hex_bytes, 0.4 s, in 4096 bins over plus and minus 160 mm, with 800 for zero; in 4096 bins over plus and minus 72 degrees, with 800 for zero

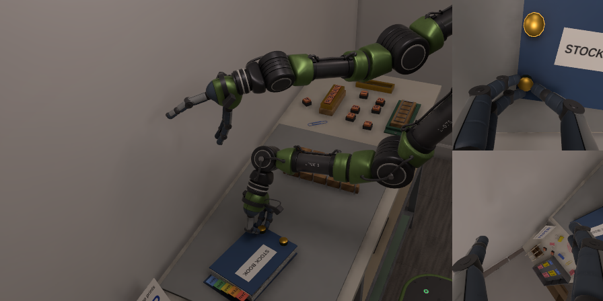R -148 763 1045, -68 73 -9, 71 69 18, 126, tips 0 -75 145, 12 74 147, -12 74 146. L -18 1181 1079, 3 100 3, -62 4 -78, 11, tips 0 13 143, 12 -19 146, -12 -10 144. Base. Camera 1243, -6 63 78, 100 10 0

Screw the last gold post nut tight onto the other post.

7FD8007FB80080080000080080080080080080080080080080F8077E07EE7FA79FE8C8008E885C8006DB87380078C82F800800800
